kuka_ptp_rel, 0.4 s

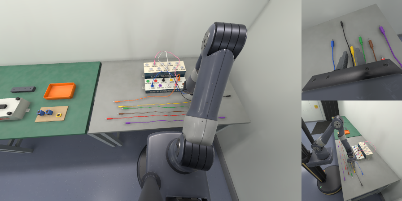R joints 10 53 108 -88 46 -26, 431 -224 54, 9 -74 -66, -99 -12 0, 27. Torso joints 531. Base. Camera 8 155 740, 50 1 -87, 3 -100 0

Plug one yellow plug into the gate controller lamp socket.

PTP_REL {A1 0.29, A2 -0.09, A3 0.41, A4 -0.59, A5 -0.10, A6 0.44}
